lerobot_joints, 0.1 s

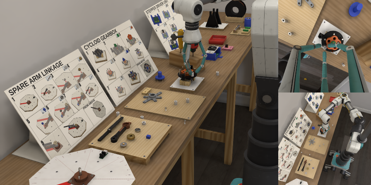R joints 85 57 -89 123 -97 88 -25, 382 -169 76, 0 0 -100, 2 -100 0, 27, tips 0 -20 199, 17 10 199, -18 10 199. Torso joints 339. Camera -207 1316 770, 46 -77 -44, -87 -48 -6
{"j1.pos": 84.8, "j2.pos": 56.5, "j3.pos": -89.0, "j4.pos": 123.3, "j5.pos": -96.8, "j6.pos": 87.8, "j7.pos": -24.6, "grip.pos": 16, "thumb_x.pos": 0.0, "thumb_y.pos": -19.8, "thumb_z.pos": 198.9, "index_x.pos": 17.3, "index_y.pos": 10.2, "index_z.pos": 199.3, "middle_x.pos": -17.7, "middle_y.pos": 9.9, "middle_z.pos": 199.2, "t1.pos": 338.8}

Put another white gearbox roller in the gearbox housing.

{"j1.pos": 86.4, "j2.pos": 55.7, "j3.pos": -88.0, "j4.pos": 123.7, "j5.pos": -94.8, "j6.pos": 89.4, "j7.pos": -23.5, "grip.pos": 16, "thumb_x.pos": 0.0, "thumb_y.pos": -19.4, "thumb_z.pos": 198.9, "index_x.pos": 17.5, "index_y.pos": 10.2, "index_z.pos": 199.2, "middle_x.pos": -18.1, "middle_y.pos": 10.2, "middle_z.pos": 199.3, "t1.pos": 338.8}
